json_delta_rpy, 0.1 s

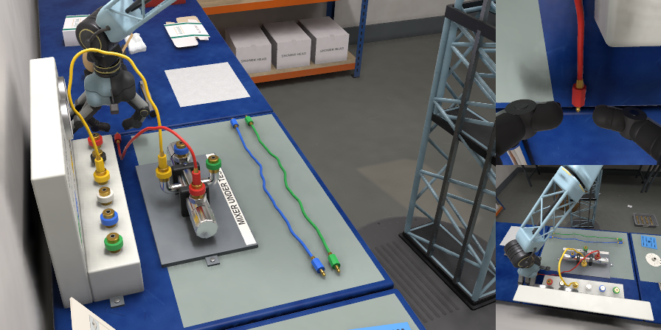R 788 -314 823, -3 -20 -98, 98 -19 1, 27, tips 0 -27 158, 30 124 157, 0 24 160, -30 123 158. Base. Camera 998 957 1574, -33 -75 -57, -91 40 0

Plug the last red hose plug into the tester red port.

{"arm": {"position": {"x": 0.7, "y": 0.4, "z": -3.8}}}
